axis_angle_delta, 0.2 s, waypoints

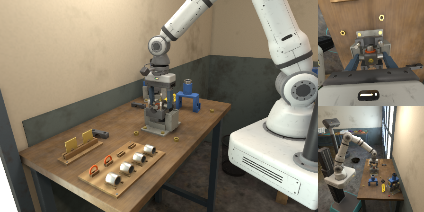R 419 297 104, -1 0 -100, 93 38 -1, 70. Base. Camera -253 770 407, 77 -53 -36, -57 -82 -2

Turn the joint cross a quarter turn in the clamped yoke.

position: 0.0 0.0 0.4; gripper: 6.0
base: 0.0 0.0 0.0
